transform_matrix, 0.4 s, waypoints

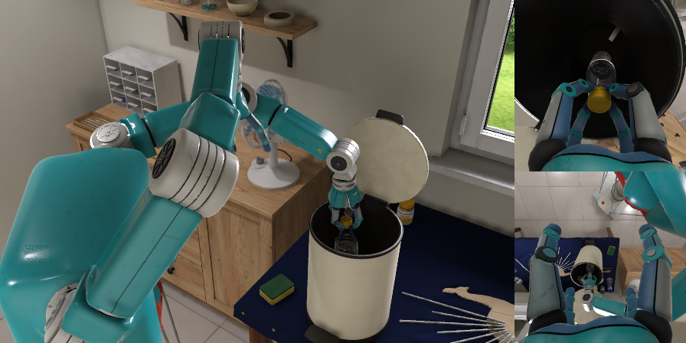R 291 11 1491, 0 0 -100, 0 100 0, 126, tips 0 -73 123, 72 0 123, 0 72 123, -72 0 123. L 605 214 1100, 10 -1 -100, -82 -57 -7, 26, tips 0 19 123, 20 0 123, 0 -20 123, -19 0 123. Camera 225 -846 2023, 11 82 -56, 99 -15 -3
right matrix: -1.000 0.000 -0.002 0.291 0.000 1.000 0.001 0.011 0.002 0.001 -1.000 1.491; gripper: 0.126; thumb: 0.000 -0.073 0.123; index: 0.072 0.000 0.123; middle: 0.000 0.072 0.123; ring: -0.072 0.000 0.123
left matrix: 0.571 -0.815 0.097 0.605 -0.818 -0.575 -0.012 0.214 0.066 -0.073 -0.995 1.100; gripper: 0.026; thumb: 0.000 0.019 0.123; index: 0.020 0.000 0.123; middle: 0.000 -0.020 0.123; ring: -0.019 0.000 0.123

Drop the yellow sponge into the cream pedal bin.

right matrix: -1.000 0.001 -0.001 0.290 0.001 1.000 0.001 0.011 0.001 0.001 -1.000 1.491
left matrix: 0.563 -0.821 0.096 0.601 -0.824 -0.567 -0.009 0.212 0.062 -0.074 -0.995 1.126; gripper: 0.070; thumb: 0.000 0.044 0.123; index: 0.044 0.000 0.124; middle: 0.000 -0.045 0.123; ring: -0.044 0.000 0.124
